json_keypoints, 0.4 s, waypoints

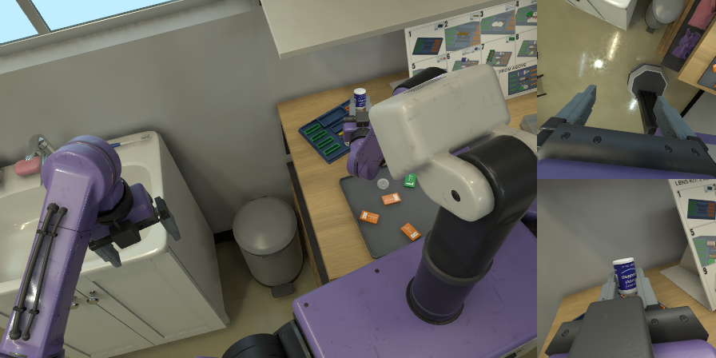R 661 -256 928, 89 -45 -3, -45 -89 0, 31. L 340 341 1205, 0 0 -100, 0 -100 0, 94. Base. Camera -71 197 1827, 56 -12 -82, -39 -91 -14
{"right": {"points": [553.4, -201.9, 931.9, 671.9, -233.4, 928.1, 649.1, -278.5, 928.1]}, "left": {"points": [339.6, 340.8, 1324.6, 339.6, 283.6, 1204.7, 339.7, 397.6, 1204.5]}, "base": [0.0, 0.0, 0.000]}

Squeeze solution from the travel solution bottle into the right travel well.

{"right": {"points": [553.3, -201.9, 932.2, 665.1, -246.6, 928.5, 655.6, -265.4, 928.5]}, "left": {"points": [339.5, 340.7, 1324.7, 339.6, 283.5, 1204.8, 339.6, 397.5, 1204.6]}}
